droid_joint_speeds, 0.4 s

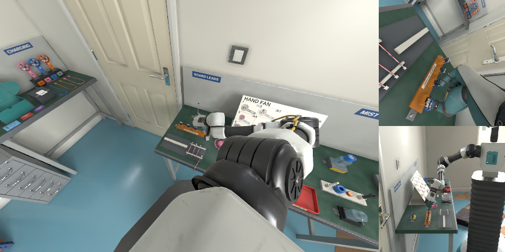R joints -40 62 108 12 -29 23, 326 -482 874, 9 -35 -93, 95 30 -3, 22, tips 15 21 124, 15 74 126, 6 43 74, -10 40 66, -21 39 59. Torso joints 444. Base. Head -48 52. Camera 40 -62 1540, 41 -45 -79, -74 -67 0

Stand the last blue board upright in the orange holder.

[0.04, -0.58, -0.12, -1.34, -0.06, 0.25, 0.77, 0.000, 0.000, 0.000, 0.000, 0.000, 0.000, 0.000, 0.000, 0.000, 0.000, 0.000, 0.000, 0.000, 0.000, 0.000, 0.000, 0.000, 0.000, 0.000, 0.00, 0.00]
